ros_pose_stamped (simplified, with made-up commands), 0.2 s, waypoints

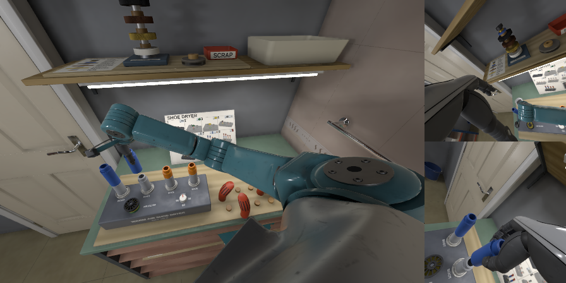R 563 -73 296, 0 1 -100, 100 0 0, 31, tips 16 22 125, 21 67 126, 4 68 125. L 402 -79 731, 0 0 -100, -100 0 0, 96, tips 15 12 123, 21 -106 124, 4 -106 125. Base. Camera 90 -57 678, 57 -51 -64, -67 -74 0
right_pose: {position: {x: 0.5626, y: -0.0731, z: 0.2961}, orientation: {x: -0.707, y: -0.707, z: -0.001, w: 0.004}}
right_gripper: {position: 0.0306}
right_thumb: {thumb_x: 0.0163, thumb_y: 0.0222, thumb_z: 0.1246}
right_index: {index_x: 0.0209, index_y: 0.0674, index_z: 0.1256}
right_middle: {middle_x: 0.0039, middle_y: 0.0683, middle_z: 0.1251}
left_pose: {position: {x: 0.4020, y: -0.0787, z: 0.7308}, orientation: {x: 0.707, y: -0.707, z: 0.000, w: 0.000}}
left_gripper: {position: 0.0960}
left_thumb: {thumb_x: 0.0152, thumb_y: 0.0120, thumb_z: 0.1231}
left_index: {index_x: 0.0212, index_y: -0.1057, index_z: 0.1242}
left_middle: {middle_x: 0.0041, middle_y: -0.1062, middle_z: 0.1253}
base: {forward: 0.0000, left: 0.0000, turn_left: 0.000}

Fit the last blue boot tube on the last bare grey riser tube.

right_pose: {position: {x: 0.5625, y: -0.0732, z: 0.2876}, orientation: {x: -0.707, y: -0.707, z: 0.003, w: 0.004}}
right_gripper: {position: 0.0148}
right_thumb: {thumb_x: 0.0178, thumb_y: 0.0487, thumb_z: 0.1161}
right_index: {index_x: 0.0199, index_y: 0.0504, index_z: 0.1201}
right_middle: {middle_x: 0.0049, middle_y: 0.0598, middle_z: 0.1221}
left_pose: {position: {x: 0.4019, y: -0.0787, z: 0.7308}, orientation: {x: 0.707, y: -0.707, z: 0.000, w: 0.000}}
